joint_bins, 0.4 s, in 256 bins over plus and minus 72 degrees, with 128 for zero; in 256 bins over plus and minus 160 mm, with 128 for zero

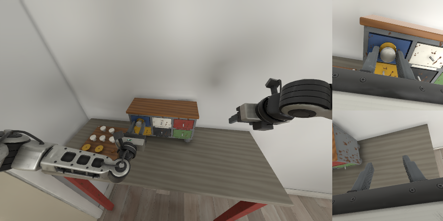R joints 120 56 -122 125 66 -62 -107, 472 -216 236, 56 2 -82, 5 -100 0, 62. L joints 57 51 -108 119 -46 -84 -67, 476 201 147, 100 4 0, 4 -100 -3, 36. Torso joints 482. Base. Camera 125 14 528, 78 12 -62, 16 -99 0

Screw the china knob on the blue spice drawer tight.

128 128 128 128 128 128 128 145 115 130 143 128 124 134 207 84 127 128 128 128
